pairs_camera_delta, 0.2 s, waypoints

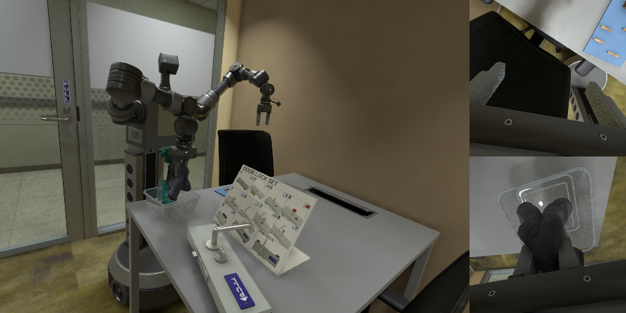R -234 72 1043, -19 92 33, -70 11 -70, 22. L 176 -209 1541, -10 96 26, -57 16 -81, 110. Base. Camera 1313, 10 -96 -26

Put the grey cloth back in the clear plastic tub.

R: position x=-4 y=-1 z=+6 rotation rx=+0.5 ry=-0.4 rz=+0.0 grip=-9 | L: position x=+0 y=+0 z=+0 | base forward=+0 left=+0 turn_left=+0.0
